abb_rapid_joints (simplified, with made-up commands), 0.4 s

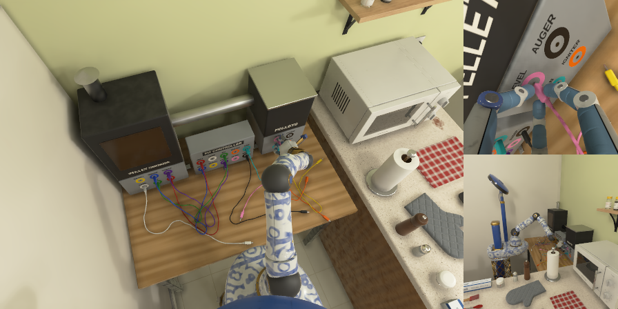R joints 9 48 -34 102 114 45 58, 644 -267 126, 77 0 -64, -64 0 -77, 15, tips 0 -18 147, 14 5 147, -13 5 146. Torso joints 587. Base. Camera 9 180 1335, 47 -15 -87, -32 -95 -1
MoveAbsJ [9.3,48.5,-33.8,101.5,113.8,45.5,58.0], v10, fine, tool0;
g_MoveTo 15.0;
Set_thumb [0.0,-17.8,146.9];
Set_index [14.4,4.6,146.9];
Set_middle [-12.8,4.6,146.4];
Set_torso [587.2];
Set_base [0.0,0.0,0.0];

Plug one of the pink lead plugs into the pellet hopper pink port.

MoveAbsJ [9.7,47.1,-34.1,104.2,113.8,46.7,56.0], v40, fine, tool0;
g_MoveTo 21.6;
Set_thumb [0.0,-19.6,146.9];
Set_index [16.9,8.2,146.8];
Set_middle [-16.9,8.1,146.3];
Set_base [-0.1,0.0,0.0];
